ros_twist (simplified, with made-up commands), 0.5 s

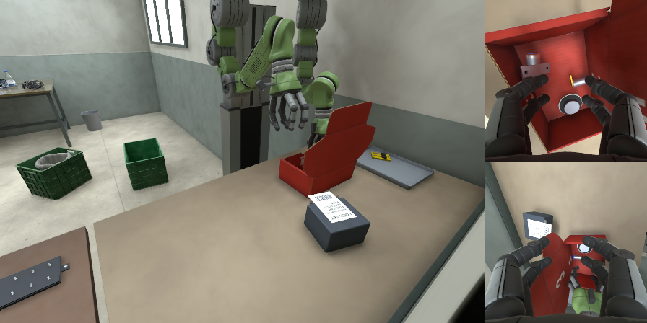R 462 -200 251, 34 -1 -94, -94 5 -34, 50, tips 19 -33 146, 18 33 146, -18 33 146, -18 -33 146. L 453 -4 88, 21 1 -98, 96 -19 20, 56, tips 19 36 146, 18 -36 146, -18 -36 147, -18 35 147. Base. Camera 940 -636 488, -75 44 -50, 50 87 1

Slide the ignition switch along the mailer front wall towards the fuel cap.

right_twist: {linear: {x: 0.000, y: 0.000, z: 0.000}, angular: {x: 0.00, y: 0.00, z: 0.00}}
right_gripper: {position: 0.051}
right_thumb: {thumb_x: 0.000, thumb_y: 0.000, thumb_z: 0.000}
right_index: {index_x: 0.000, index_y: 0.000, index_z: 0.000}
right_middle: {middle_x: 0.000, middle_y: 0.000, middle_z: 0.000}
right_ring: {ring_x: 0.000, ring_y: 0.000, ring_z: 0.000}
left_twist: {linear: {x: -0.033, y: 0.006, z: -0.005}, angular: {x: 0.12, y: 0.32, z: -1.35}}
left_gripper: {position: 0.056}
left_thumb: {thumb_x: 0.000, thumb_y: 0.000, thumb_z: 0.000}
left_index: {index_x: 0.000, index_y: 0.000, index_z: 0.000}
left_middle: {middle_x: 0.000, middle_y: 0.000, middle_z: 0.000}
left_ring: {ring_x: 0.000, ring_y: 0.000, ring_z: 0.000}
cmd_vel: {linear: {x: 0.000, y: 0.000}, angular: {z: 0.000}}
